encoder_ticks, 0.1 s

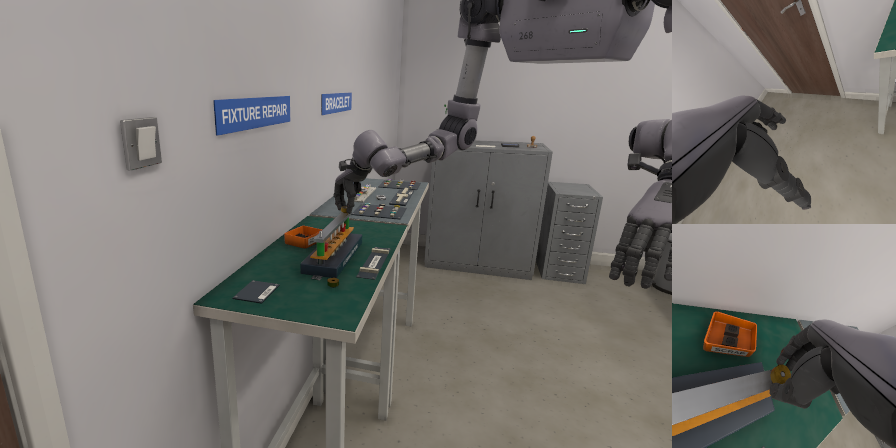R joints -7 9 90 -27 -91 101, 336 -437 119, -1 0 -100, -16 -99 0, 28, tips 15 26 124, 22 69 126, 5 68 125, -12 43 56, -28 40 50. L joints -20 22 121 13 -63 12, 381 348 206, 0 0 -100, -100 0 0, 96, tips 15 12 123, 26 -105 124, 5 -106 125, -16 -106 122, -40 -102 103. Torso joints 680. Base. Camera 1158 557 476, -59 -75 -30, -79 62 1
1972,2153,3077,1740,1015,3196,28,15,26,124,22,69,126,5,68,125,-12,43,56,-28,40,50,1824,2297,3424,2199,1332,2189,96,15,12,123,26,-105,124,5,-106,125,-16,-106,122,-40,-102,103,680,0,0,2048

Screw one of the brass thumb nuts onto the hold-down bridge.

1880,2182,3154,1759,1196,2982,30,15,24,124,22,70,125,5,69,125,-12,43,56,-27,40,51,1824,2296,3424,2199,1332,2189,96,15,12,123,26,-105,124,5,-106,125,-16,-106,122,-40,-102,103,680,0,0,2048
